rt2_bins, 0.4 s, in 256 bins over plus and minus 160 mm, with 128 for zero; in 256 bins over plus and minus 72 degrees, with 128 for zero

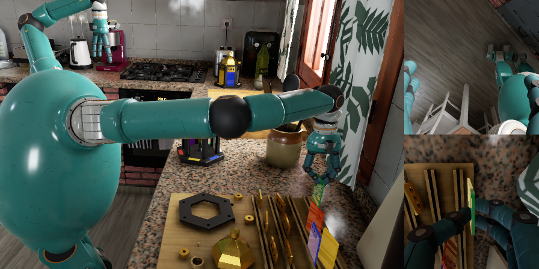R 531 -547 110, 6 -5 -100, 82 -56 8, 0, tips 0 -7 145, 12 9 146, -12 8 146. L 261 354 327, 0 0 -100, 0 -100 0, 126, tips 0 75 145, 12 -74 147, -12 -74 147. Base. Camera -215 -996 580, 54 74 -40, 81 -58 3

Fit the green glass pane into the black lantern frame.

0 126 163 186 128 128 112 255 128 128 128 128 128 128 128 128 128 128 128 128 128 128 128 0 128 128 128 128 128 128 128 128 128 128 128 128
